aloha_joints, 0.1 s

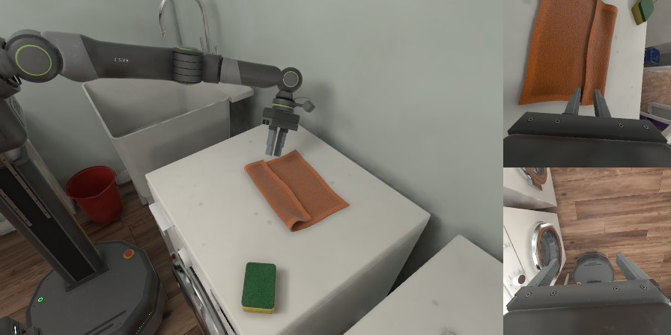R joints 56 -18 62 -5 -116 24, 599 27 99, 0 0 -100, 0 -100 0, 110. L joints 7 73 35 109 -93 -50, 361 699 57, 32 -51 -80, -4 -85 52, 24. Torso joints 733. Camera 917 279 627, -63 39 -67, 56 83 -5
[0.129, 1.267, 0.611, 1.896, -1.620, -0.876, 0.22, 0.976, -0.315, 1.091, -0.091, -2.022, 0.422, 1.00, 0.733]

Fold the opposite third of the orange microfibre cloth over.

[0.106, 1.272, 0.701, 1.892, -1.549, -0.832, 0.27, 0.976, -0.315, 1.090, -0.090, -2.022, 0.422, 1.00, 0.733]
